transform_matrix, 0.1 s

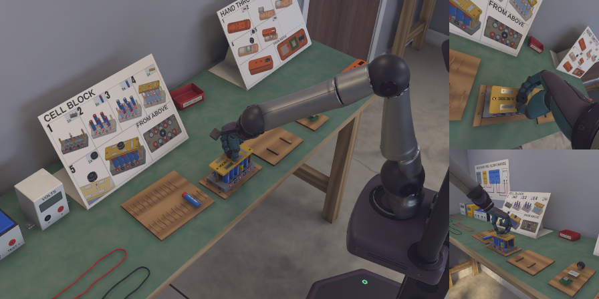R 537 75 96, -1 0 -100, 76 -65 -1, 22, tips 16 27 124, 23 65 125, 6 64 124, -10 41 57, -22 40 52. Base. Camera 24 1193 1235, 32 -67 -68, -89 -45 2
matrix: 0.651 0.759 -0.013 0.537 0.759 -0.651 -0.002 0.075 -0.010 -0.009 -1.000 0.096; gripper: 0.022; thumb: 0.016 0.027 0.124; index: 0.023 0.065 0.125; middle: 0.006 0.064 0.124; ring: -0.010 0.041 0.057; little: -0.022 0.040 0.052
base: 0.000 0.000 0.000

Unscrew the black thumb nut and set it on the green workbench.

matrix: 0.253 0.967 -0.006 0.536 0.967 -0.253 -0.002 0.074 -0.004 -0.005 -1.000 0.095; gripper: 0.007; thumb: 0.016 0.042 0.120; index: 0.022 0.059 0.124; middle: 0.006 0.058 0.122; ring: -0.010 0.042 0.056; little: -0.021 0.041 0.051
